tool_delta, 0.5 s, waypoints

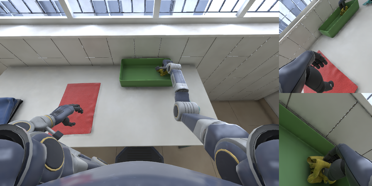R 206 644 647, -1 96 29, -1 -29 96, 8, tips 9 33 124, 20 55 125, 2 57 126, -13 55 122, -28 50 109. L -341 547 184, 2 100 8, -30 9 -95, 52, tips 15 -13 124, 21 -80 125, 4 -80 125, -12 -81 122, -28 -83 109. Base. Head 0 58. Camera 1485, 0 85 53, 100 0 0

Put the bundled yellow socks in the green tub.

R500467513509500500492t510535485i499482492m502488494r501496498l500500500 L500500500500500500501t500499500i500501500m500499500r500500500l500501500 B500500500
